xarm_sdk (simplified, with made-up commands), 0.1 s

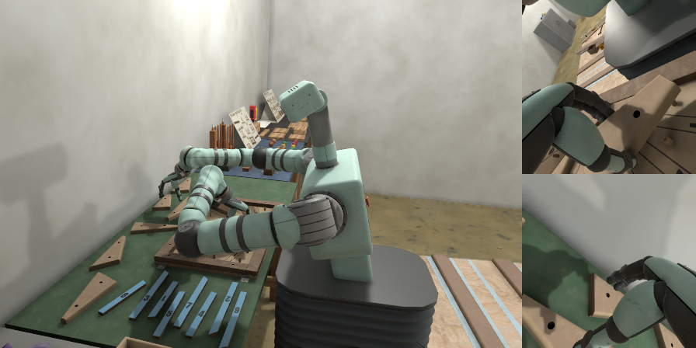R 696 -264 64, -1 0 -100, 98 -17 -1, 77, tips 13 -6 105, 18 84 106, 4 84 105. L 363 -79 65, 0 0 -100, 87 50 0, 48, tips 13 -8 105, 18 -67 105, 4 -69 105. Base. Camera 89 1004 638, 18 -93 -32, -98 -20 4
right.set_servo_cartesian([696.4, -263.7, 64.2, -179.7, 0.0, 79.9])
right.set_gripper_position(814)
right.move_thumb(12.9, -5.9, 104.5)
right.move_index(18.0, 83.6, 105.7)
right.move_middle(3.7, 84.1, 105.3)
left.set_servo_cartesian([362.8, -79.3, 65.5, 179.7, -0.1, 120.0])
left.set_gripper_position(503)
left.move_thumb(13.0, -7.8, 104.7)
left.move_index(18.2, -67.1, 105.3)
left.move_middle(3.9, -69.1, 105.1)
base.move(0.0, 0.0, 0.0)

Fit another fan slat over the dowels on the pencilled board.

right.set_servo_cartesian([696.3, -263.7, 64.3, -179.7, 0.0, 80.0])
right.set_gripper_position(818)
right.move_thumb(13.0, -5.9, 104.5)
right.move_middle(3.4, 84.7, 105.3)
left.set_servo_cartesian([331.0, -111.9, 65.7, 179.7, -0.2, 106.7])
left.set_gripper_position(345)
left.move_thumb(15.0, -29.8, 101.7)
left.move_index(17.0, -54.9, 103.4)
left.move_middle(4.1, -59.3, 103.2)
